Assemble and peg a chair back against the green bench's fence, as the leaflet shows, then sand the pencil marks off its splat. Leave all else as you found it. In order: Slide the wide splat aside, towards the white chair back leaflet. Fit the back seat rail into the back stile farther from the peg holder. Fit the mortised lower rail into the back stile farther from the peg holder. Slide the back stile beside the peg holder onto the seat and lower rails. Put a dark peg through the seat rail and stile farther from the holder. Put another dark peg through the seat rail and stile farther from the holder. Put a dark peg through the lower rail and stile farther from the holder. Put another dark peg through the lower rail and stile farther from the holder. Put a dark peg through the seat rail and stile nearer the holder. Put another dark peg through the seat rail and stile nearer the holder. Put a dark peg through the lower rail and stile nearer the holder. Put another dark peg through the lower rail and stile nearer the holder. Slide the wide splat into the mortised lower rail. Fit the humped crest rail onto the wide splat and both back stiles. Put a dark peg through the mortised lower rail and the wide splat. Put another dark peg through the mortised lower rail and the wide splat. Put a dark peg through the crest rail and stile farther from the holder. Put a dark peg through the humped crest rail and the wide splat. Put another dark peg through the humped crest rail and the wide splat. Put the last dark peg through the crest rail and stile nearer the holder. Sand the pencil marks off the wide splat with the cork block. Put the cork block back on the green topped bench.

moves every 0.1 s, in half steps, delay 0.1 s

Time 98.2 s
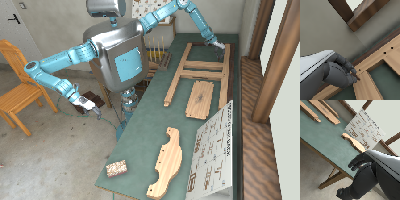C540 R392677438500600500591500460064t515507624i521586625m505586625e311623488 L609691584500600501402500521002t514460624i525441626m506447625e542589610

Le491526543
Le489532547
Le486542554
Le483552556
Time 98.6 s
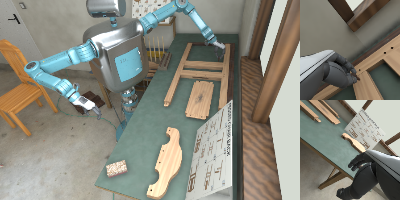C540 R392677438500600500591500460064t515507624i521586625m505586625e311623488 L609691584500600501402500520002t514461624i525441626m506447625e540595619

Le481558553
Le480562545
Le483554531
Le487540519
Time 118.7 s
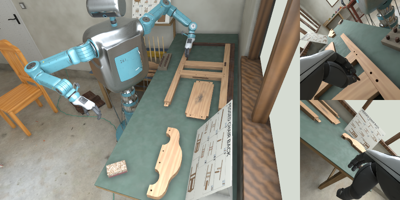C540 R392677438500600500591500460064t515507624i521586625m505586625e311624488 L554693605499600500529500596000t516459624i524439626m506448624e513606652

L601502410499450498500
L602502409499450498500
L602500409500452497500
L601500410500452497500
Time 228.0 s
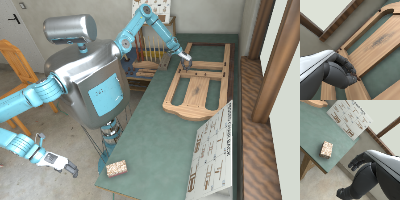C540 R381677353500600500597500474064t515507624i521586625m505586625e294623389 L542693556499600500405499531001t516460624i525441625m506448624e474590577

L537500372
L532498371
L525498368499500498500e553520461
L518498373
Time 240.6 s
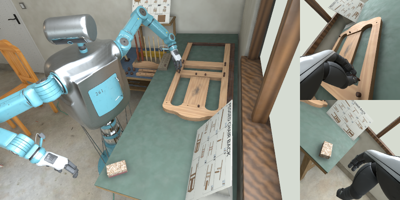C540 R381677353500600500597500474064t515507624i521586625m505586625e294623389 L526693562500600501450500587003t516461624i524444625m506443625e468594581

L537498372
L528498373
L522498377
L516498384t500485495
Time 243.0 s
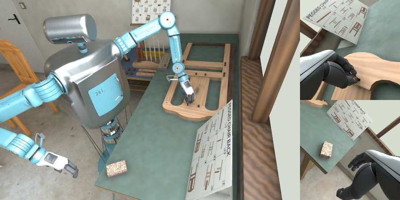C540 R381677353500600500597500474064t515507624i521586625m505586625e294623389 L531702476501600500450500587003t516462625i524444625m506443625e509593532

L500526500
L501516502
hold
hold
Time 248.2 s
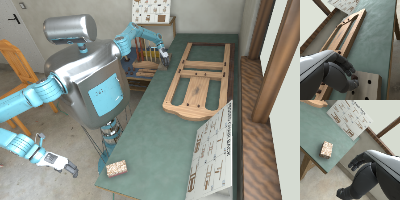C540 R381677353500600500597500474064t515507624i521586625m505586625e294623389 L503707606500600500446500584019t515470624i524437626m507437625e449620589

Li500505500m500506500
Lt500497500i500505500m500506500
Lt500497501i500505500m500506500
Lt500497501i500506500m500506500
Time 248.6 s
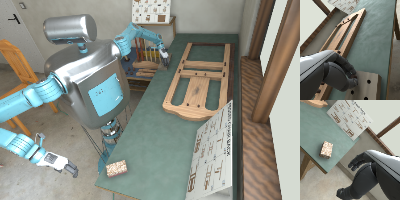C540 R381677353500600500597500474064t515507624i521586625m505586625e294623389 L503707606500600500446500584009t515467624i524443626m507443626e449621589

Lt500498499i500502499m500502499
L500500500t501492497i499504498m499503498
Lt501486494i498506497m499505496
L500496500t502484494i498507497m499506496
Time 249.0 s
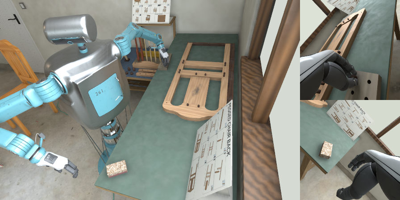C540 R381677353500600500597500474064t515507624i521586625m505586625e294623389 L503707606500600500446500584006t515466624i524445625m506446625e449621589

L500480500i498509497m500507497e492490503
L500462500e485474503
L500444497t501487496e486458505
L502438486501502502500m499506497e482450503
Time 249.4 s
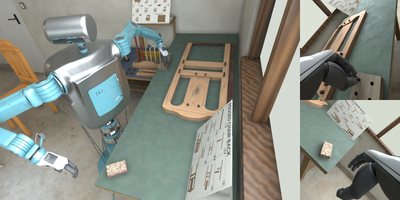C540 R381677353500600500597500474064t515507624i521586625m505586625e294623389 L503701605500600500446500584003t516464623i524444626m507447625e447618589

L515454445501510502500
L524478402500516500500
L528494376500520500500
L525498368500522500500
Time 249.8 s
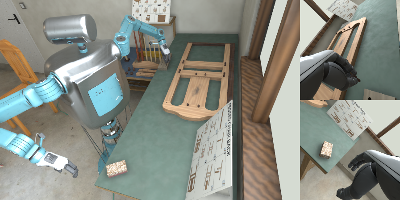C540 R381677353500600500597500474064t515507624i521586625m505586625e294623389 L506693591499600501453499588003t515464624i524445626m506447625e445607589

L521500363497522500500e521478495
L517500364497522500500e528486495
L510500364500522500500e536486492
L504500363500522500500
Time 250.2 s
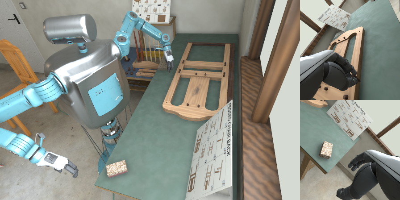C540 R381677353500600500597500474064t515507624i521586625m505586625e294623389 L510693562499600501468499595003t515464624i524445626m506447625e450601588

L497500363497522500500
L493500364497524500500
L486500365498524501500
L482500366498522501500e570502475
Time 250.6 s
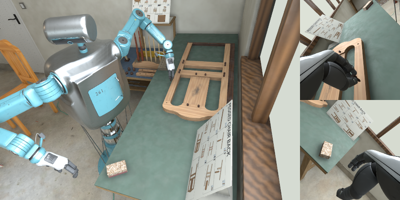C540 R381677353500600500597500474064t515507624i521586625m505586625e294623389 L509693533500600501484499599003t515464624i524445626m506447625e461598585

L475498366500522500500i498510496m500505498e573512468
L470498367499522498500e574520466
L467500372497520500500e571532465
L466502382498518501500e565554464
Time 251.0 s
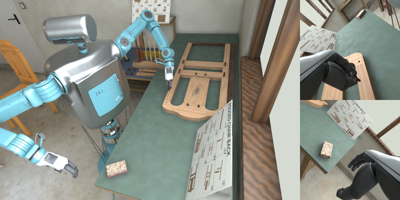C540 R381677353500600500597500474064t515507624i521586625m505586625e294623389 L503693505500600501501499600003t515464624i525445626m506447625e477600578

L471516410500514500500
L482528442499510498500
L492522474
hold
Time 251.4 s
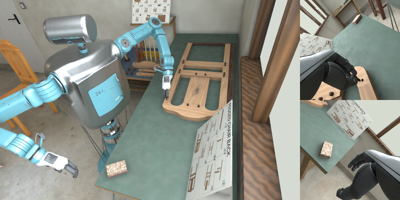C540 R381677353500600500597500474064t515507624i521586625m505586625e294623389 L498697488500600501510499599003t515464624i525445625m506447625e488611572

hold
L498500501
hold
L500500500
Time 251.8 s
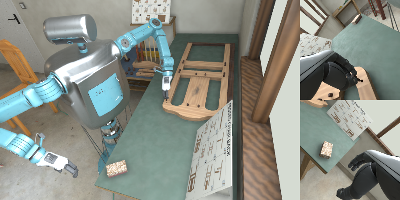C540 R381677353500600500597500474064t515507624i521586625m505586625e294623389 L498697488500600500510500599003t515464624i525445625m506447625e489613571

hold
L499508498
L498516497
L498520497
L499520498
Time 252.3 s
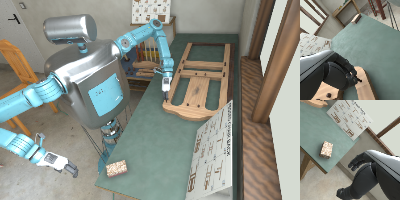C540 R381677353500600500597500474064t515507624i521586625m505586625e294623389 L498700487500600500510500599003t515464624i525445625m506447625e489614571

L500522500
L501526502
L501528502
L501526502
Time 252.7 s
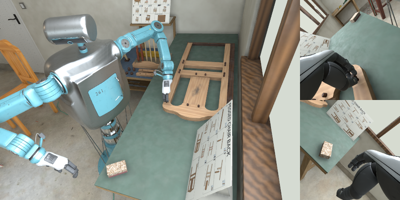C540 R381677353500600500597500474064t515507624i521586625m505586625e294623389 L498705487500600500510500599003t515464624i525445625m506447625e491617569

L500516500
Lt502486495i497510496m500504498
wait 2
Lt501493498i498505498m500502499
Lt499500500i501500500m500501500
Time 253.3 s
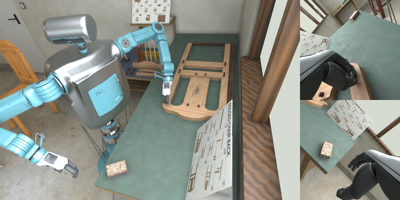C540 R381677353500600500597500474064t515507624i521586625m505586625e294623389 L498707487500600500510500599003t515464624i524445625m506447625e491619569

Lt500501500i500499500m500499500
Lt500501500i500498500m500498500
Lt500502500i500498500m500497500
Lt500502500i500497500m500497500
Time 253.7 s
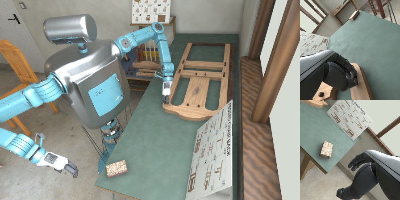C540 R381677353500600500597500474064t515507624i521586625m505586625e294623389 L498707487500600500510500599007t515466624i524444626m506446625e491619569

Lt500507500i500491500m500490500
Lt500505500i500490500
Lt500502500i500490499m500493500
Li499494499m500498500
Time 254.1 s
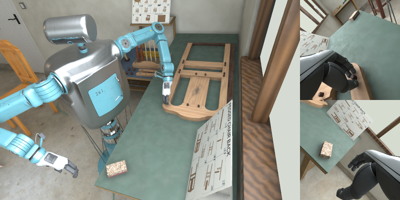C540 R381677353500600500597500474064t515507624i521586625m505586625e294623389 L498707487500600500510500599019t515471624i524437625m506438625e491619569

L501488502i499499500
L501468502i500503501
L500454500
L500450500
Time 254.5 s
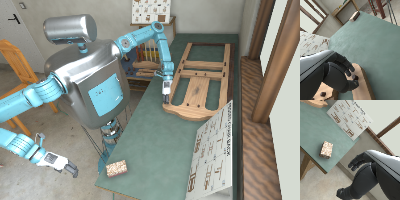C540 R381677353500600500597500474064t515507624i521586625m505586625e294623389 L498704487500600500510500599022t515471624i524433625m506436625e491617569

L500460500
hold
hold
L500500500
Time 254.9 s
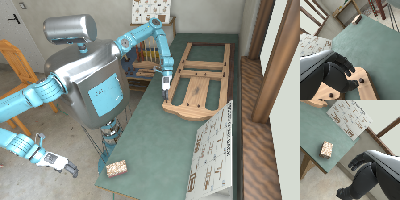C540 R381677353500600500597500474064t515507624i521586625m505586625e294623389 L498697488500600500510500599021t515471624i524435626m506436625e489612571

hold
B502497500
B508487502
B514476504
B515472505
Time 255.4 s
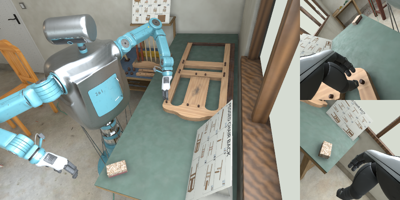C540 R381676351500600500597500475064t515507624i521586625m505586625e294623387 L497697486500600500510500599021t515471624i524435626m506436625e488612569

B511479503
L500500503
hold
hold
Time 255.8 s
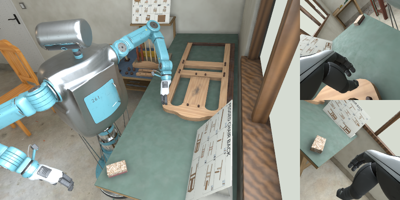C540 R380677340500600501597500476064t515507624i521586625m505586625e293623376 L495696476500600501509499600021t515471624i524435626m506436625e485612560

hold
hold
hold
hold
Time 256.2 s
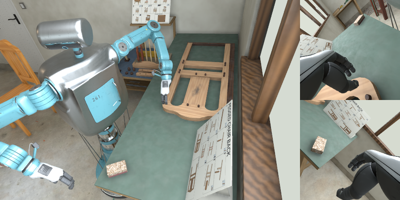C540 R381677341500600500597500476064t515507624i521586625m505586625e293623377 L495696477500600501509499600021t515471624i524435626m506436625e486612560

L500486500t500505500i500495500m500495500
L499474498t500510500i500490500m500489500
L500480500t500515500i500485500m500484500
Lt501518500i500483500m500482500
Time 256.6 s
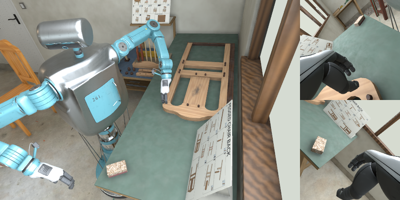C540 R381677341500600500597500476064t515507624i521586625m505586625e293623377 L495694477500600501509499600028t515475624i524431626m506431625e485611561

Lt501519500i500482500m500483500
Lm500488500
hold
hold
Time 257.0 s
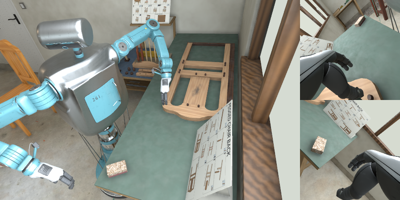C540 R381677341500600500597500476064t515507624i521586625m505586625e293623377 L495693477500600500509500600070t515495624i524411626m506411625e485610561

hold
L499498498
hold
hold
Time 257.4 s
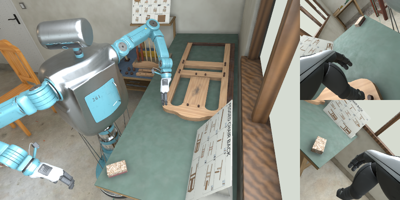C540 R381677341500600500597500476064t515507624i521586625m505586625e293623377 L495693477500600500509500600075t515498624i524409626m506409625e485610561

hold
L500500497
L499500491496500501500
L496498476490500502500
L493496459485500506500
L492494440477500509500
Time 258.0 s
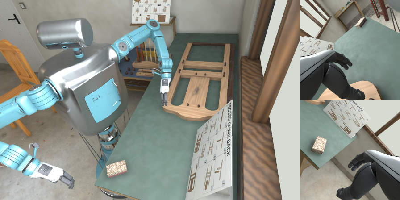C540 R381677341500600500597500476064t515507624i521586625m505586625e293623377 L495693474499600497509503600075t515498624i524409626m506409625e485611561

L491490424470500509500
L490484412465498510500
L491476399459496511500
L493470388455492512500e529558458
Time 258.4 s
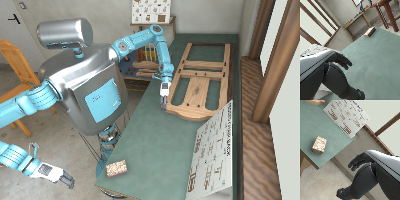C540 R381677341500600500597500476064t515507624i521586625m505586625e293623377 L492690458492597477508524597075t515498624i524409626m506409625e490620556

L492466381455488512500e531560447
L496462376456486514500e531564437
L498462375458482517500
L499464374463476516500
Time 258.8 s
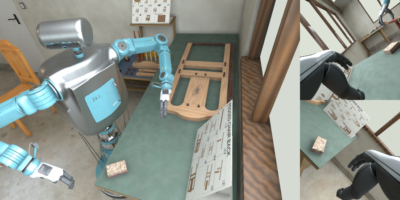C540 R381677341500600500597500476064t515507624i521586625m505586625e293623377 L491683432486583447497554584075t515498624i524409626m506409625e496633545

L499466374468474517500e521564407
L497474377475472517500e513566400
L491488382484470519500e506560393
L481500386494470519500e502550384
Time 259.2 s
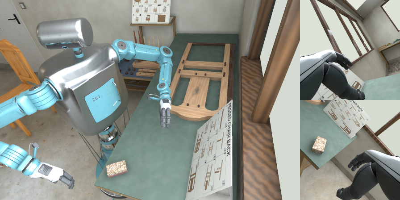C540 R381677341500600500597500476064t515507624i521586625m505586625e293623376 L491675405487567427475569568075t515498624i524409626m506409625e501646526

L468508391504474517500e494542380
L452522400515478514500e487534377
L439528409524482513500e480524377
L423534422530486511500
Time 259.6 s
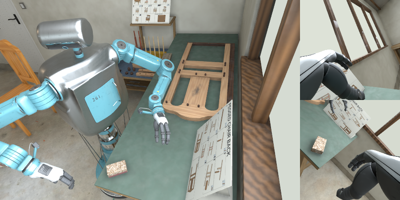C540 R381677341500600500597500476064t515507624i521586625m505586625e293623377 L484677381493567426454564562075t516498624i524409626m506409625e500655501

L408536435536494506500
L397536450540500501500
L391534466543504499500e454496400
L391530481544508496500
